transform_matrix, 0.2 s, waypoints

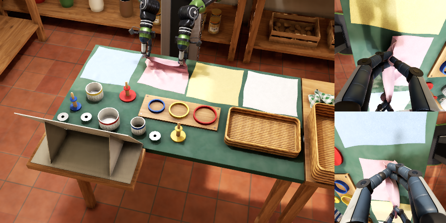R 389 -90 79, 14 1 -99, -99 0 -14, 0, tips 0 -4 144, 12 2 145, -12 4 146. L 387 93 69, 14 -1 -99, 99 0 14, 0, tips 0 3 145, 12 -4 146, -12 -3 146. Base. Camera 1642 294 1187, -63 -13 -76, -23 97 1
right matrix: -0.004 -0.990 0.140 0.389 -1.000 0.005 0.008 -0.090 -0.008 -0.140 -0.990 0.079; gripper: 0.000; thumb: 0.000 -0.004 0.144; index: 0.012 0.002 0.145; middle: -0.012 0.004 0.146
left matrix: 0.001 0.990 0.141 0.387 1.000 0.000 -0.008 0.093 -0.008 0.141 -0.990 0.069; gripper: 0.000; thumb: 0.000 0.003 0.145; index: 0.012 -0.004 0.146; middle: -0.012 -0.003 0.146
base: 0.000 0.000 0.000

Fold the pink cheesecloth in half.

right matrix: -0.003 -0.989 0.148 0.407 -1.000 0.004 0.003 -0.090 -0.004 -0.148 -0.989 0.076; thumb: 0.000 0.027 0.122; index: 0.012 -0.022 0.132; middle: -0.012 -0.020 0.132
left matrix: 0.001 0.988 0.152 0.403 1.000 0.000 -0.004 0.093 -0.004 0.152 -0.988 0.067; thumb: 0.000 -0.029 0.122; index: 0.012 0.022 0.130; middle: -0.012 0.023 0.130
